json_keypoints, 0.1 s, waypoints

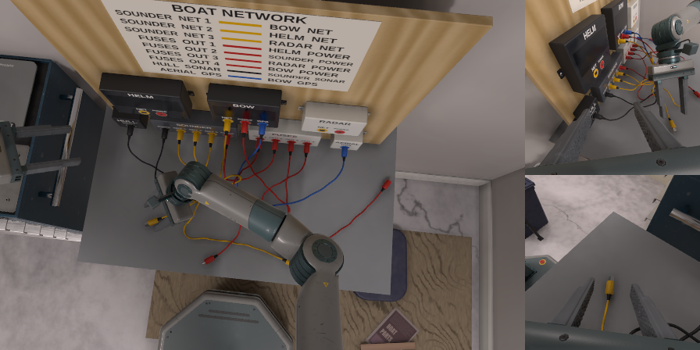R 502 203 68, -29 51 -81, 87 49 0, 63. L 630 379 265, 37 -72 -58, -89 -45 0, 74. Base. Camera 394 -110 1271, 21 2 -98, 11 -99 0
{"right": {"points": [537.0, 141.2, 165.0, 466.3, 182.3, 67.9, 538.4, 223.1, 68.1]}, "left": {"points": [586.4, 466.4, 335.1, 588.3, 358.1, 265.1, 672.4, 400.9, 264.7]}, "base": [0.0, 0.0, 0.000]}

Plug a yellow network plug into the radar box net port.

{"right": {"points": [534.5, 143.1, 155.3, 474.9, 190.9, 58.4, 524.8, 218.8, 58.3]}, "left": {"points": [586.9, 466.3, 335.5, 588.3, 358.0, 265.5, 672.3, 400.7, 264.6]}, "base": [0.6, -0.1, 0.000]}
